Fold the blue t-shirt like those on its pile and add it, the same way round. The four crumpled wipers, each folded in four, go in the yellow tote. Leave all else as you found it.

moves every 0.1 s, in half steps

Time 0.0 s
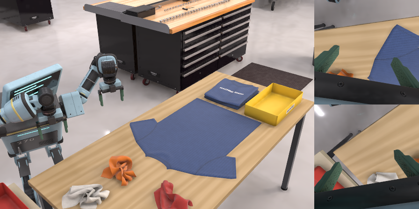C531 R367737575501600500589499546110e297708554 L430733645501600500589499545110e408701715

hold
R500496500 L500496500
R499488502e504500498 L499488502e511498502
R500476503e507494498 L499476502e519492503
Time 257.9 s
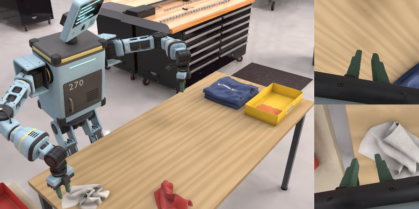C531 R390772507500600500556500583034e327691542 L531729670500600499530501595022e500676740

R502536501
R500518500
R500506500
hold
hold
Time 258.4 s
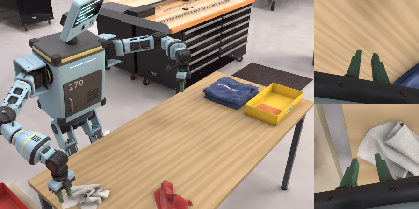C531 R390777507500600499556500583034e328694542 L531729670500600499530501595022e499676740

R500510500
R500520500
R501532498502498501500
R501536498
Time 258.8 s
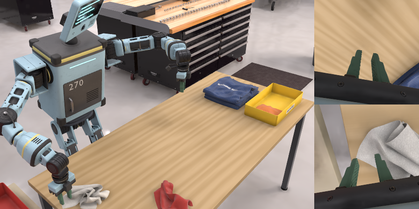C531 R391781507500600500556500583034e330696543 L531729670500600499530501595022e500676740

R500532500
R500522500
R500514500e506500500
R500510500
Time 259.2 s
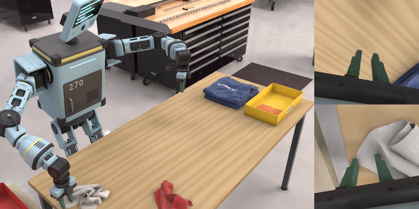C531 R391787507499600500555500583034e332698543 L531729670500600499530501595022e500676740

R500506500
hold
hold
hold
R500504500500500500497
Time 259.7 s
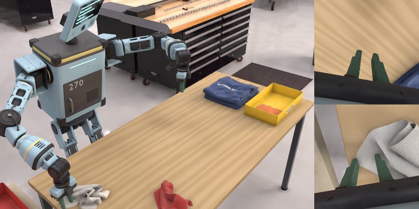C531 R391787507500600500556500583034e332698543 L531729671500600499530501595022e500676740

hold
R500504500500500500497
hold
R499504502501500498497
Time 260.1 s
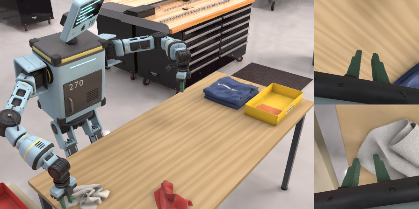C531 R391787507500600500556501583026e332697543 L531729671500600499530501595022e500676740

hold
R499504502502500501497
hold
R500504500500500500497
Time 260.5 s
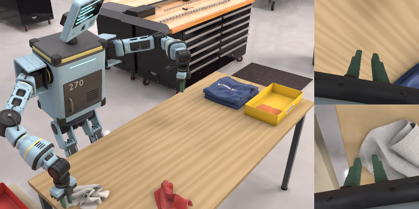C531 R391787507500600500556500583021e332698543 L531729670500600499530501595022e500676740

hold
R497504500500500500497
hold
R499504502502500501497
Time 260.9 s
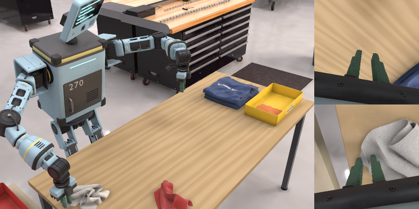C531 R391787507500600500556500583015e332697543 L531729670500600499530501595022e500676740

hold
R499504502500500500497
hold
R498504499500500500497
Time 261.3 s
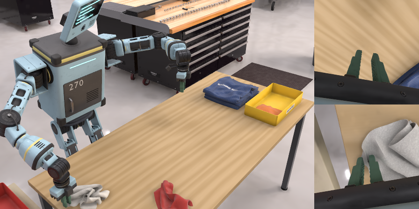C531 R391787507500600500556500583009e332697543 L531729670500600499530501595022e500676740

hold
R499504502502500501497
hold
hold
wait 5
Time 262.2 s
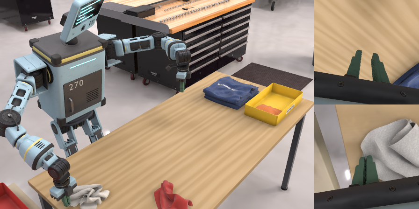C531 R391787507500600500556500583003e332698543 L531729670500600499530501595022e500676740

R499494502500502500500 L494498498497506497540
R500480503500506500500 L487496494493514496540
R505462504500510500500 L481494491488518495540
R508450509500510500500 L480494490488522495540
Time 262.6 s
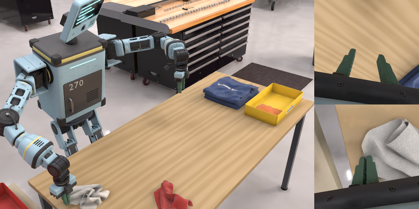C531 R391783507500600500559500581003e330696542 L529728669502600494538504592053e499677743

R511446512500510500500 L480496490488522495540
R511448512500510500500 L481496491488520495540
R512448513500508500500 L481496491490518494528
R514446515502508501500 L483494493491518495500
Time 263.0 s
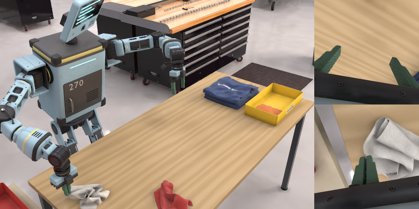C531 R394771510500600499564500576003e328691542 L525727667505599486552510585109e497677747

R514448515502508501500 L484496491490516496500
R514448515500508500500 L484496491491516498500
R514448515500512500500 L484496494493516496500
R515446516500518500500e501474498 L484494494491516495500
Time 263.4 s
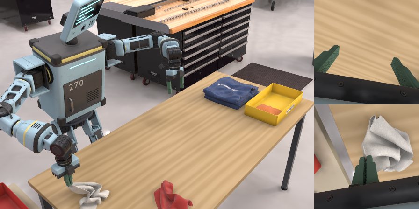C531 R397760513500600500570500572003e327687542 L521726666506598479562513577110e496678750

R518440519500524500500e504472498 L485496492491516495500
R520434523502530501500e506472500 L485496492493514496500
R523434525502532501500 L485496492491514498500
R526432525500532500500 L487496494491514498500
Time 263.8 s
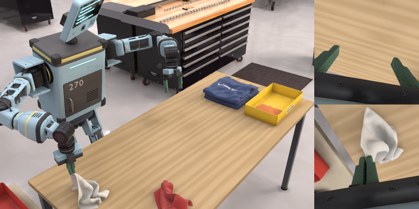C531 R401746518500600500583500555003e328681541 L518725664506596472571516569110e495678753

R524432527500530500500 L487498497494512498500
R526430528500528500500 L487498497494512498500
R527432529500528500500 L487496494493512496500
R529434528500528500500 L488496492493512496500
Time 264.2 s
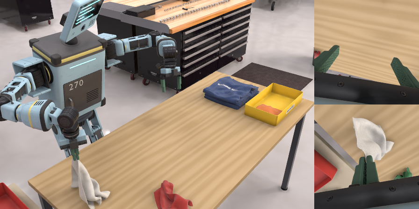C531 R407731524501600500593500536003e331675541 L515724663506594466577517561110e494679755

R527434529500528503500 L488496495494512498500
R529436531502528501500 L488498495494512498500
R530436532500530500500e530468505 L487496494493512496500
R532438533500530500500e530464508 L484496494493512496500
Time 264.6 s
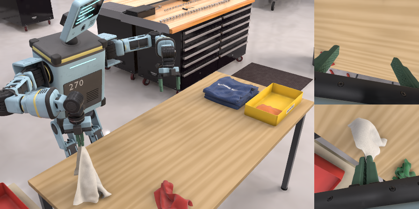C531 R413717530500600500599500515003e337669542 L512723662505592461583518553110e493679757

R533440535500532500500 L484496494493514496500
R533446535500534500500 L486496495493514496500
R529458531499536502500 L487496494493514496500
R523466525499536502500 L488496495493512496500
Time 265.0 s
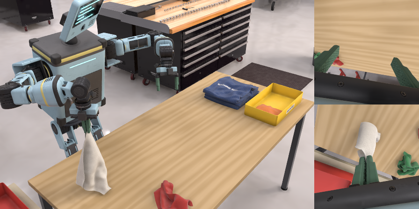C531 R420705538500600500599500490003e344663544 L509722661503590456588518543110e492679759

R520472523500536500500 L488498495494510498500
R521474521500536500500 L488498495494510498500
R523476523500536500500 L488496495494510498500
R521476524500536500500 L490496496494510498500
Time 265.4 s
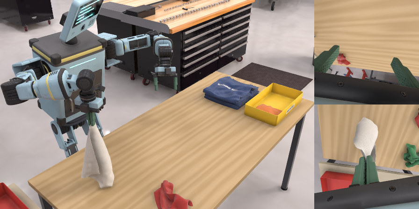C531 R424700542500600500593500463003e349660546 L507722660502588452592518535110e491680760

R520476523500536500500 L490496496496508499500
R520476523500534500500 L490496496496508499500
R521478521500534500500 L491498495494510498500
R523478523500536500500e521476513 L491498495494510498500
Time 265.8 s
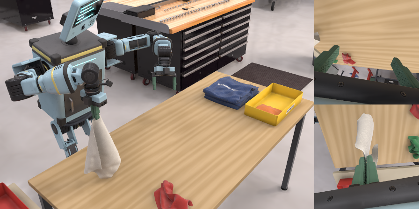C531 R429694547500600500580500440003e354656548 L505721659500586448594518528110e490680762

R521478524500536500500 L490498496494510498500
R520480523500536500500 L487496497494510498500
R520480520498536499500 L488494495495510496500
R521484521499536502500 L490498496495510496500
